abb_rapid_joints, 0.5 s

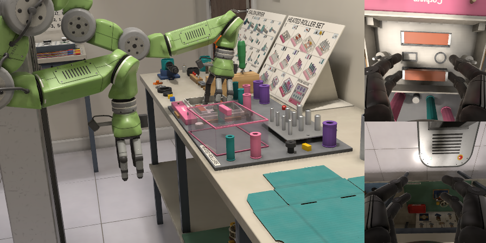R joints -22 -59 11 141 38 -115 -30, 140 -174 776, 0 0 -100, 0 100 0, 59, tips 18 -38 147, 18 37 147, -18 38 147, -18 -37 147. L joints -2 -8 62 49 117 152 30, 467 184 818, -21 0 -98, -2 100 0, 84, tips 18 50 147, 18 -50 147, -18 -51 146, -18 51 146. Torso joints 685. Base. Camera 51 -1343 1245, 18 94 -29, 98 -21 -6
T_ROB_R: MoveAbsJ [-22.1,-59.0,11.4,141.2,37.9,-114.7,-30.0], vmax, fine, tool0;
T_ROB_R: g_MoveTo 59.5;
T_ROB_R: Set_thumb [18.4,-38.1,146.7];
T_ROB_R: Set_index [18.4,37.4,146.8];
T_ROB_R: Set_middle [-18.4,37.8,146.6];
T_ROB_R: Set_ring [-18.4,-37.4,146.8];
T_ROB_L: MoveAbsJ [-1.7,-8.2,61.7,49.0,117.0,152.1,29.6], vmax, fine, tool0;
T_ROB_L: g_MoveTo 83.7;
T_ROB_L: Set_thumb [18.4,50.1,146.9];
T_ROB_L: Set_index [18.4,-49.6,146.8];
T_ROB_L: Set_middle [-18.4,-50.7,146.4];
T_ROB_L: Set_ring [-18.4,51.1,146.2];
Set_torso [684.8];
Set_base [0.0,0.0,0.0];

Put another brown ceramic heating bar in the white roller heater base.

T_ROB_R: MoveAbsJ [-22.1,-58.4,10.5,141.8,38.1,-115.0,-29.8], vmax, fine, tool0;
T_ROB_R: g_MoveTo 60.1;
T_ROB_R: Set_thumb [18.4,-37.9,146.7];
T_ROB_R: Set_index [18.4,37.8,146.8];
T_ROB_R: Set_middle [-18.4,37.7,146.7];
T_ROB_R: Set_ring [-18.4,-37.8,146.8];
T_ROB_L: MoveAbsJ [-1.6,-8.5,63.1,46.8,119.0,149.8,31.4], vmax, fine, tool0;
T_ROB_L: g_MoveTo 91.4;
T_ROB_L: Set_thumb [18.4,54.7,146.9];
T_ROB_L: Set_index [18.4,-54.6,146.8];
T_ROB_L: Set_middle [-18.4,-46.1,147.4];
T_ROB_L: Set_ring [-18.4,45.1,147.6];
Set_base [-0.1,0.0,0.0];
